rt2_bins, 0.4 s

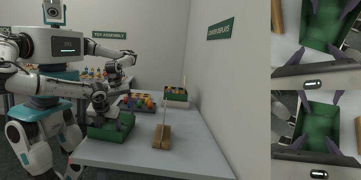R 437 -60 798, -8 52 -85, 99 15 0, 86. L 423 78 831, 14 17 -98, -84 -51 -20, 105. Base. Camera 847 -767 1200, -37 90 -24, 92 39 5

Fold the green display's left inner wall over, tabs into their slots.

0 128 127 127 128 128 128 84 127 129 132 142 106 93 47 128 128 128
